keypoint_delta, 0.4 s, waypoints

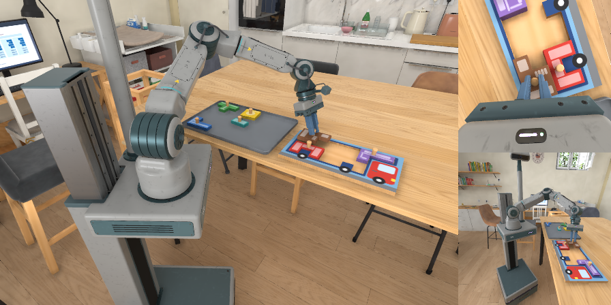R 304 499 878, 26 92 -28, -75 1 -66, 15. Base. Camera 555, -1 56 83, 100 2 0

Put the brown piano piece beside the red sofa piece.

R501507499494501494504500503 B500500500
